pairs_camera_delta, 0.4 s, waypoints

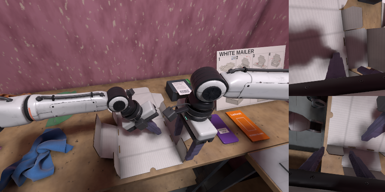R 138 172 430, 0 77 64, -22 -63 75, 82. L 59 153 526, 54 55 63, 81 -54 -23, 0. Base. Head -6 40. Camera 473, 0 -76 -65

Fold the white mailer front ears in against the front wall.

R: position x=-1 y=+7 z=+16 rotation rx=+0.1 ry=-0.1 rz=+0.1 | L: position x=+0 y=+8 z=+7 rotation rx=-0.4 ry=-0.5 rz=+0.5 | base forward=+0 left=+0 turn_left=+0.0 | head pan=-0.1 tilt=+0.0
